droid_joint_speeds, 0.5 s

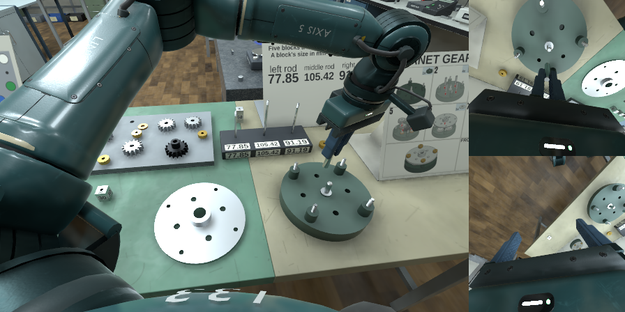R joints -16 134 39 99 -45 96 -147, 382 -291 334, 0 0 -100, 0 100 0, 110. L joints 111 14 -107 84 -72 85 -55, 487 43 143, 4 9 -99, -86 51 2, 10. Torso joints 369. Base. Head 30 43. Camera 101 42 442, 63 37 -69, 51 -86 0

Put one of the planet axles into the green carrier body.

[0.00, 0.00, 0.00, 0.00, 0.00, 0.00, 0.00, 0.00, -0.21, -0.37, -0.07, -0.40, -0.06, -0.11, -0.01, 1.00, 0.000, 0.000, 0.000, 0.000, 0.00, 0.00]
